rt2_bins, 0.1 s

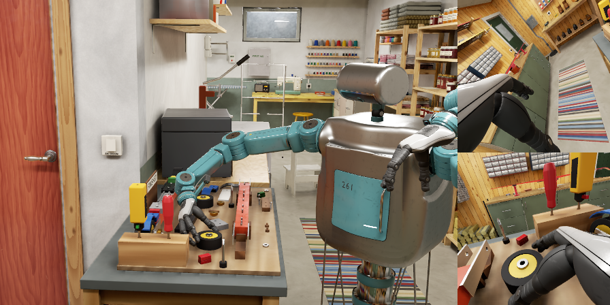R 504 -306 928, -20 74 -64, 97 26 0, 95, tips 15 -9 124, 24 100 126, 6 103 125. L 458 312 1218, 17 -5 -98, -95 25 -17, 96, tips 15 12 123, 21 -106 124, 4 -106 125. Base. Camera 1401 788 1495, -66 -72 -21, -74 67 1

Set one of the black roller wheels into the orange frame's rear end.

0 127 130 126 128 128 128 0 128 128 128 128 128 128 128 128 128 128 128 128 128 128 128 0 128 128 128 128 128 128 128 128 128 128 128 128
